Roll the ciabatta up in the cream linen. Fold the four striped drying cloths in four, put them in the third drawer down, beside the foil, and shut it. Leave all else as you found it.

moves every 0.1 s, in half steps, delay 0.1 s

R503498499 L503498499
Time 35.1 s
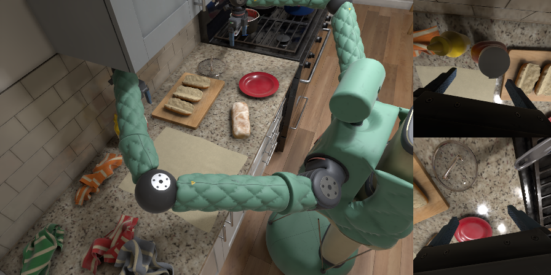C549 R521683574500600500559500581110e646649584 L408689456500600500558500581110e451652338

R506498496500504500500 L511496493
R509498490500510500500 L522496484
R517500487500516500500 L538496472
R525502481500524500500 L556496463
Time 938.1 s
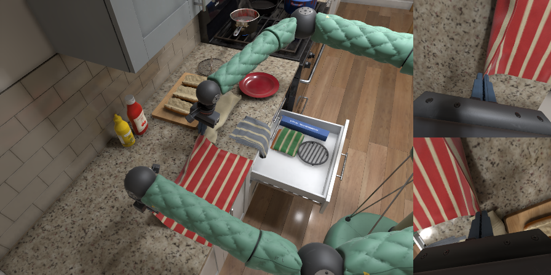C549 R473703433479598499415482550002e585631511 L431704352488598512586517452002e553672294

hold
R503498499
hold
hold
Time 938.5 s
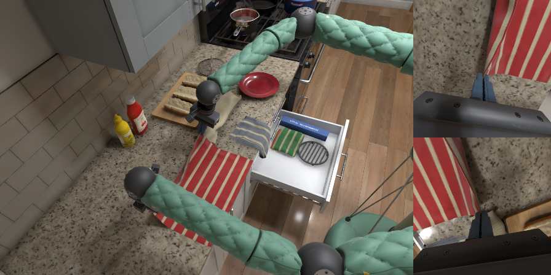C549 R473704433479598499415483550002e585632511 L431704352488598512586517451002e553672294

hold
R501494496
R502494494
hold
R504496495
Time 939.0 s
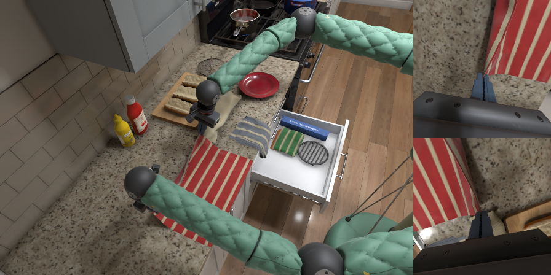C549 R473703433479598499415482550002e585632510 L431704352488598512586517452002e553672294

hold
hold
hold
R504502499501498498500 L505504497
R508510502 L509512499502498501500
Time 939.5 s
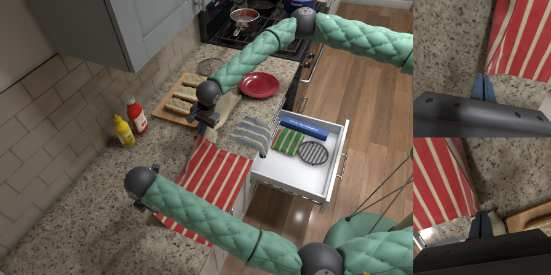C549 R473704433479598499415483550002e585632510 L431704352488598512586517452002e553672294

R514518502 L513518498
R520518498 L516520497502500501500
R524514491502500501500 L524514491
R528508486501500503500 L528506484504500501500
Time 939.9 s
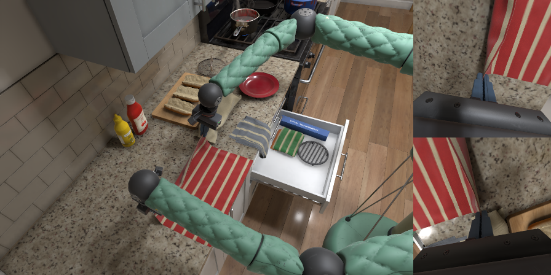C549 R476708433480598499415483549002e586634512 L433709352487598513586518452002e555678290

R533504481501500503500 L534504479503500503500
R536502480503500503500e496504494 L536502480503500503500
R536500480503500505500e496498494 L536500480503500505500
R533496481504500508500e496500494 L533498481504500506500
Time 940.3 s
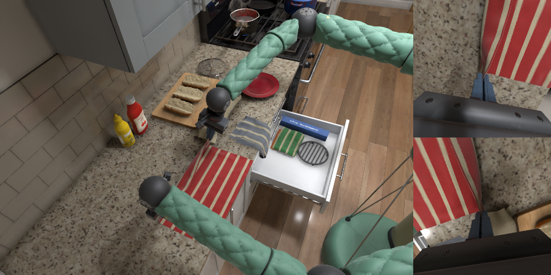C549 R483709429477597501415479549002e588632514 L440710348484598515586521453002e559685280

R533496481504502508500e496504494 L533500483506500508500
R531496481506502508500e492506491 L531496481505500510500
R531496481506500508500 L531496483505500510500
R533496481505500510500 L533496481506500508500
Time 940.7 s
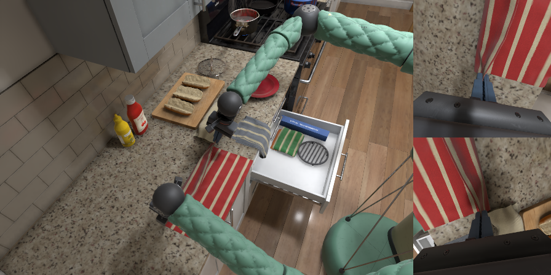C549 R489709426471596505417472549002e589631516 L447710344477596518584529454002e565692269

R533496483505502510500 L533498483508500509500
R530494484505502510500 L531496483507500511500
R531498483507502511500 L531498483507500511500
R531498483506502513500 L530498484507500511500
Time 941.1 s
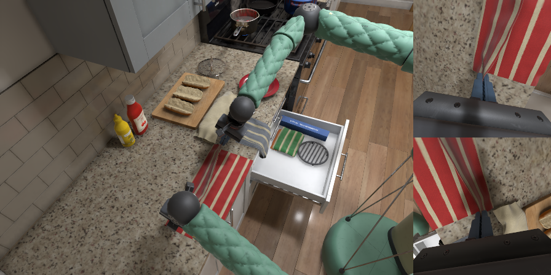C549 R496709422464593509420464548002e590631517 L453710340470593523581537455002e572698260

R530500484506500513500 L530500484506500513500
R531504487508500513500e492502491 L530502486506500513500
R531506487508502513500 L531504487506500513500
R531504487508502513500 L529504488508502513500
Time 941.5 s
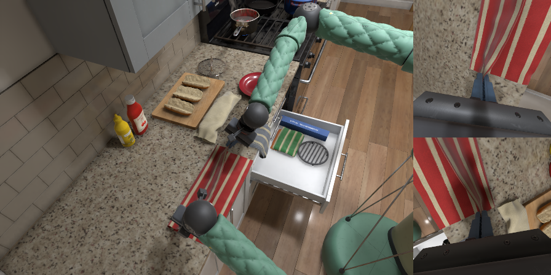C549 R502710419455588514425454547002e590630516 L459710337462588527578546458002e579705252

R531506487506502513500 L529506488508502513500
R527506488507502511500 L526508490507500511500
R521506492506502508500 L521506492505500510500
R516504495504500508500 L514502496504500508500
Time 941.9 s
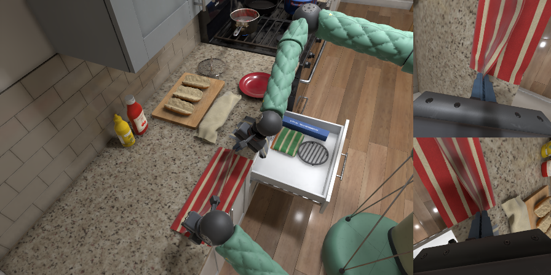C549 R508711416448583520430445545002e589631515 L465712335455583532573555460002e586710245

L509500499
hold
L502496501
hold
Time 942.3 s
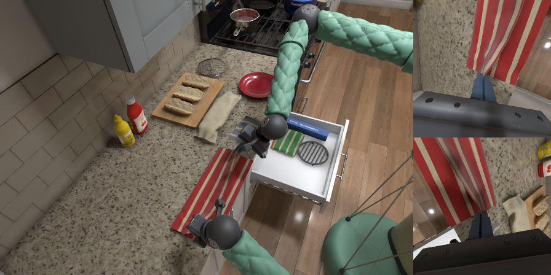C549 R509712416446582521431443544002e589632515 L466713334453582533572557461002e588711244

hold
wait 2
R504498501
R503500503 L503496499
hold
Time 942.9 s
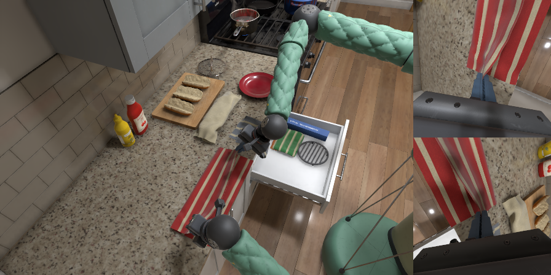C549 R509712416446582520431443544002e589632515 L466713334453582533572557460002e587711244

hold
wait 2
R506498500501502503500 L506498500501500503500
R509500499503502505500 L509502499502500507500
R514504496505500510500 L511506497505500510500
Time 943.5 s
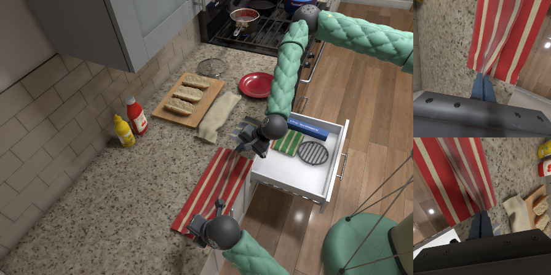C549 R510713416445581521432442545002e589632515 L467713334452581533571558461002e589712243

R517506493506500513500 L513508498506500513500
R519510493506502513500e485510482 L518510497506500513500
R517510493506502513500 L516510497508500513500
R517512493508502515500 L516510495508500515500
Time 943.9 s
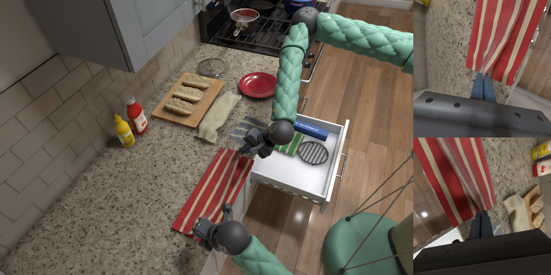C549 R513715415439575525437435542002e587633513 L470715333445575537566566464002e596716239

R519514493508502515500 L516514495506500514500
R516512495506502513500 L514512494506500513500
R514514494507502511500 L514514494506500513500
R514514494505502510500 L516512495507500511500
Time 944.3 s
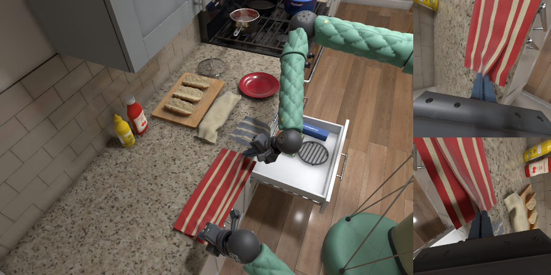C549 R516718413432567530445427539002e584637510 L473719332438567540559574467002e604721236

R514512494505502510500 L514510494505500510500
R512510495504500508500 L510508495504500508500
R509506497503500505500 L509506499503500505500
R504502499 L506502502
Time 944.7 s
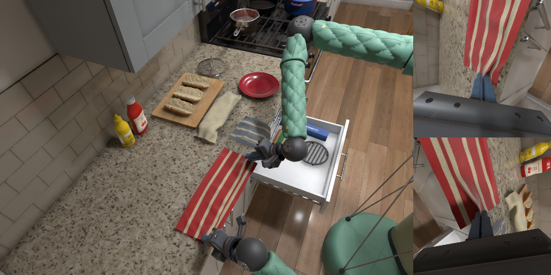C549 R519721412428562533450422537002e583640508 L475722330434562543554579470002e609723234

hold
hold
hold
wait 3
L502500501
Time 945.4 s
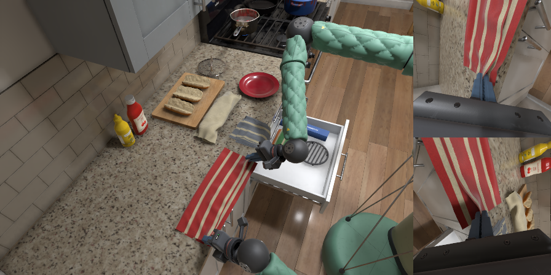C549 R519722411428561533450422537002e582640508 L475722330434561543554579470002e609723234

L502502501
L502502501
L502502501
L503504503
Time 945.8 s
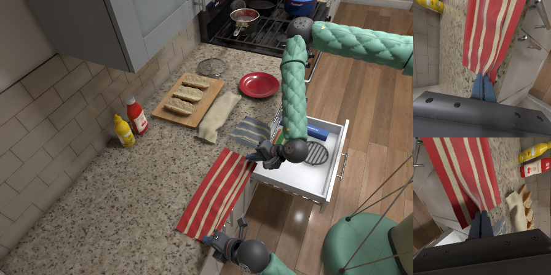C549 R519722411428561533450422537002e582640508 L475724330434561543554579470002e609724234

L503504503
L502504501
L502496501
hold
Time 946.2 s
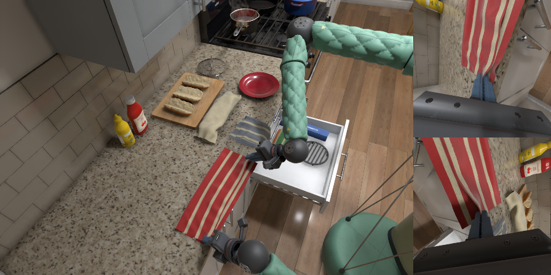C549 R519722411428561533450422537002e582640508 L475724330433561543553579470002e609724234

hold
hold
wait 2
R504498501 L504498499
R504498499 L505498497
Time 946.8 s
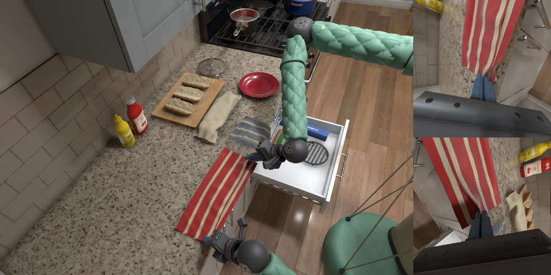C549 R519722411428561533450422537002e582640508 L475724330434561543554579470002e609724233

R507498498 L508498496
R509500497 L509498497
R511500497 L511498497
R509500497 L511498497
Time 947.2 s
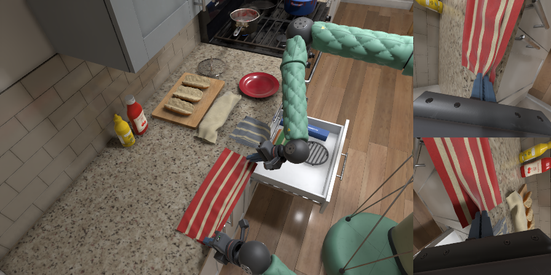C549 R520722411428561533450422537002e582641507 L477724329434561543554579470002e611724232

R509500499 L509498497
R509500499 L509498497
R507500498 L508498496
L505498497
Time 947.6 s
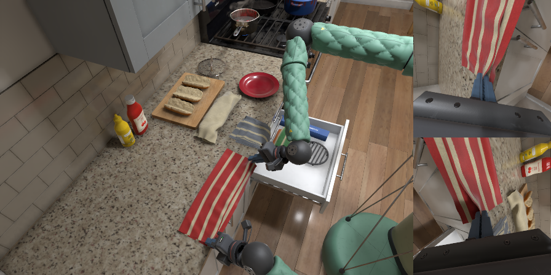C549 R522723410428561533450422537002e582641507 L478724329434561543553579470002e612724231

L504498499
hold
hold
hold
hold
